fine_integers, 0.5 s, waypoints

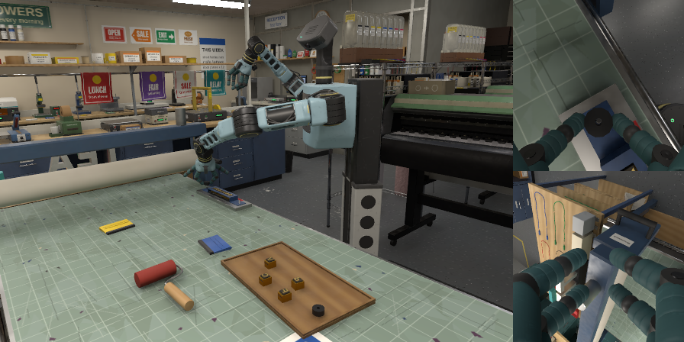R 420 -403 454, 52 -24 -82, -63 54 -56, 18, tips 19 -17 131, 19 17 131, -19 17 131, -19 -17 131. L 542 -124 64, 8 -56 -82, -99 -14 0, 112, tips 19 92 115, 19 -92 115, -19 -19 131, -19 19 131. Base. Camera 318 1440 514, 0 -97 -26, -100 1 -3
42017,-40302,45409,-11794,24070,-6554,1820,1858,-1722,13131,1857,1718,13113,-1857,1719,13114,-1857,-1654,13077,54184,-12429,6372,20192,-17534,6261,11170,1857,9210,11521,1857,-9211,11527,-1857,-1894,13107,-1857,1920,13103,0,0,0

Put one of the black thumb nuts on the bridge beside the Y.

42018,-40288,45414,-11800,24069,-6571,1811,1858,-1736,13057,1857,1708,13181,-1857,1709,13181,-1857,-1570,13017,54197,-12427,5938,20200,-17536,6273,11170,1857,9245,11554,1857,-9206,11458,-1857,-1146,12859,-1857,1235,12875,8,-12,0
